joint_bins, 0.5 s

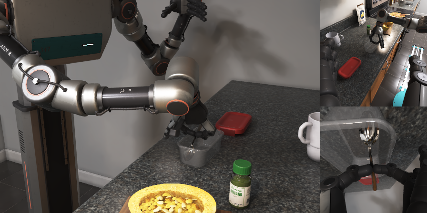R joints 58 -5 -43 47 -116 90 17, 604 114 976, -19 47 -86, -95 -32 3, 0, tips 0 -11 128, 23 83 143, 0 6 130, -23 82 143. L joints -15 39 75 135 -64 90 -114, 293 386 1285, 73 -61 -29, -65 -75 -5, 126, tips 0 76 145, 23 -74 147, 0 -74 147, -23 -74 147. Torso joints 788. Base. Camera 1180 -570 1365, -69 65 -32, 68 73 1

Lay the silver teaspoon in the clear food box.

128 128 128 127 128 127 127 0 128 128 128 128 129 127 128 129 128 128 128 128 128 128 128 128 128 128 128 255 128 128 128 128 128 128 128 128 128 128 128 128 128 128 128 128
